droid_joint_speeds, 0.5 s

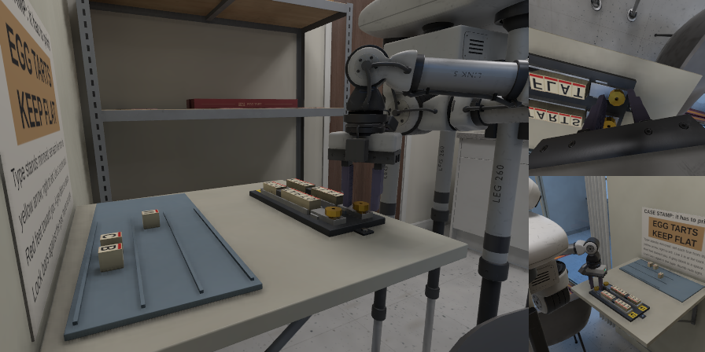R joints -94 91 76 141 79 97 105, 516 122 39, 0 0 -100, -46 89 0, 37. Torso joints 590. Base. Camera 913 515 194, -45 -87 -20, -88 47 -2

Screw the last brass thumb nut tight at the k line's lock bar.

[-0.01, 0.09, -0.09, -0.02, -0.13, -0.01, 0.01, 0.65, -0.001, 0.000, 0.000, 0.000]
